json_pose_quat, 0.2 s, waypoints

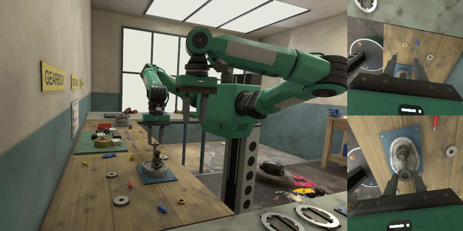R 554 117 138, 0 0 -100, 99 -16 0, 37. L 572 419 283, -1 0 -100, 99 -15 -1, 40. Base. Camera 900 876 360, -49 -86 -12, -87 49 5
{"right": {"position": [0.554, 0.117, 0.138], "rotation": [0.001, 0.761, 0.649, 0.000], "gripper": 0.037}, "left": {"position": [0.572, 0.419, 0.283], "rotation": [0.002, -0.759, -0.651, 0.003], "gripper": 0.040}, "base": [0.000, 0.000, 0.000]}

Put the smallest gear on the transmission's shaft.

{"right": {"position": [0.554, 0.117, 0.122], "gripper": 0.028}}
